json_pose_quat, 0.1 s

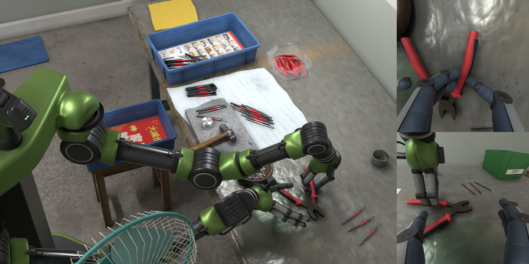R 706 366 63, 79 50 -36, 57 -81 12, 126, tips 0 -75 146, 12 74 147, -12 74 147. L 727 484 19, -14 -9 -99, 74 65 -17, 11, tips 0 14 145, 12 -12 146, -12 -17 146. Camera 922 -712 1481, -31 62 -72, 90 44 0
{"right": {"position": [0.706, 0.366, 0.063], "rotation": [0.121, -0.776, -0.282, -0.550], "gripper": 0.126, "thumb": [0.000, -0.075, 0.146], "index": [0.012, 0.074, 0.147], "middle": [-0.012, 0.074, 0.147]}, "left": {"position": [0.727, 0.484, 0.019], "rotation": [0.045, -0.410, -0.908, 0.072], "gripper": 0.011, "thumb": [0.000, 0.014, 0.145], "index": [0.012, -0.012, 0.146], "middle": [-0.012, -0.017, 0.146]}}

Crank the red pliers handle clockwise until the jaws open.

{"right": {"position": [0.706, 0.366, 0.062]}, "left": {"position": [0.738, 0.495, 0.019], "rotation": [0.038, -0.409, -0.910, 0.057], "gripper": 0.000, "thumb": [0.000, 0.002, 0.140], "index": [0.012, -0.002, 0.143], "middle": [-0.012, -0.007, 0.143]}}
